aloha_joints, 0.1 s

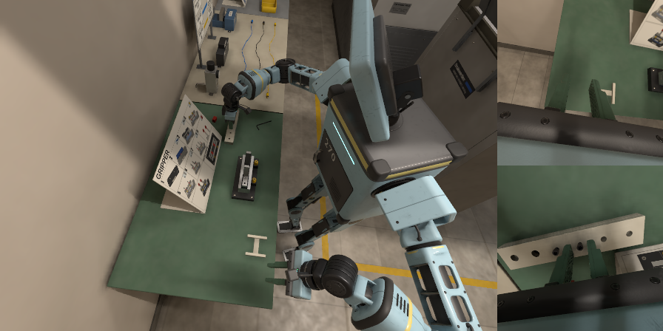R joints 45 66 -40 103 -110 91 -134, 406 -428 41, 0 0 -100, 31 95 0, 22. L joints 60 86 -44 137 -109 59 34, 409 316 236, 62 -25 -74, -36 -93 0, 30. Torso joints 506. Base. Camera 539 392 984, -15 -51 -85, -98 20 6
[1.055, 1.509, -0.772, 2.398, -1.906, 1.031, 0.594, 0.27, 0.778, 1.145, -0.702, 1.799, -1.923, 1.590, -2.340, 0.20, 0.506, 0.000, 0.000, 0.000]

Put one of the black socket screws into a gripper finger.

[1.055, 1.509, -0.772, 2.398, -1.906, 1.031, 0.594, 0.27, 0.778, 1.145, -0.702, 1.799, -1.923, 1.590, -2.340, 0.00, 0.506, 0.000, 0.000, 0.000]
